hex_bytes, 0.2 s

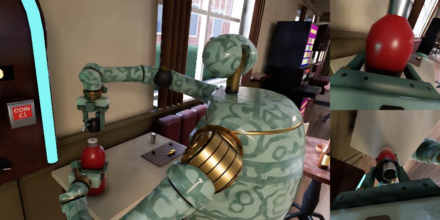R -266 360 809, 0 100 2, 100 0 0, 51. L -266 524 783, 2 0 100, 100 1 -2, 93. Base. Camera 647, 2 32 95, 100 -6 0

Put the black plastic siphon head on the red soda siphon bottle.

79C7FC8308008008009B98008008008008008003F8800800800
